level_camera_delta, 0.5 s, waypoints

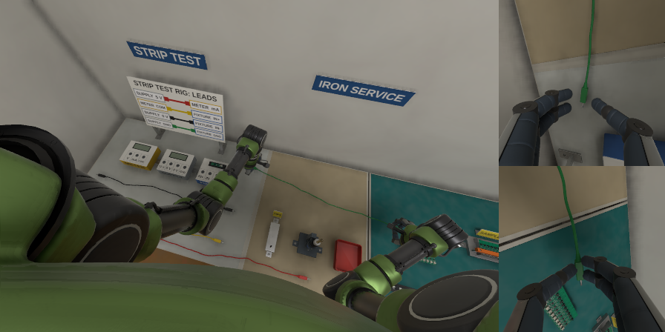R 583 840 158, 25 85 47, 40 -53 75, 6, tips 0 -15 145, 12 7 147, -12 7 146. L 21 878 457, 14 95 27, -45 31 -84, 28, tips 0 23 145, 12 -22 146, -12 -22 146. Base. Camera 935, 0 89 46, 100 0 0

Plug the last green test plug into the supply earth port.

R499500500500500500495t500525488i500479489m500480489 L499541508474502520501t500500500i500500500m500500500 B500500500
